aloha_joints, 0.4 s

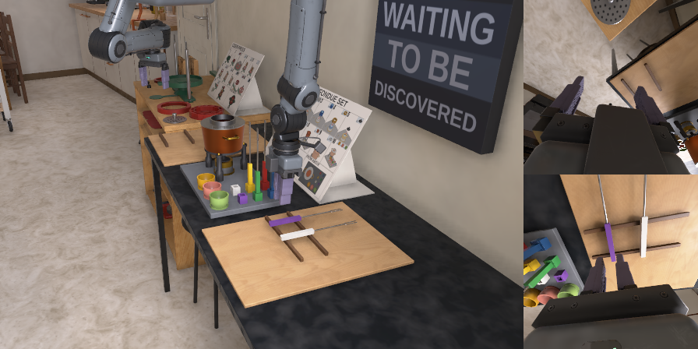R joints -34 89 -48 110 -11 -20 -76, 62 -483 94, -5 1 -100, -18 -98 0, 22. L joints -35 -11 32 130 64 -102 -66, 100 429 196, 0 0 -100, 50 -87 0, 94. Torso joints 583. Base. Camera -572 -1331 633, 51 76 -41, 83 -56 1
[-0.611, -0.186, 0.565, 2.271, 1.117, -1.772, -1.154, 1.00, -0.599, 1.549, -0.840, 1.919, -0.192, -0.348, -1.334, 0.23, 0.583, 0.000, 0.000, 0.000]

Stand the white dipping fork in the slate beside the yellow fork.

[-0.610, -0.186, 0.566, 2.271, 1.117, -1.773, -1.155, 1.00, -0.250, 1.329, -0.685, 1.475, -1.121, -0.105, -1.431, 0.23, 0.583, 0.000, 0.000, 0.000]
